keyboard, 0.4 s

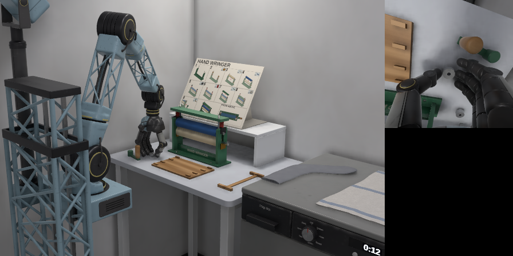R -182 730 2259, -3 100 2, -84 -3 54, 30, tips 0 -28 176, 30 26 178, 0 25 178, -30 26 178. Camera 754, 0 26 96, 100 0 0

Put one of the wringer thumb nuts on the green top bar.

> r1 x19 thumb 0 3 -2 index 0 1 -1 middle 0 0 -1 ring 0 1 -1
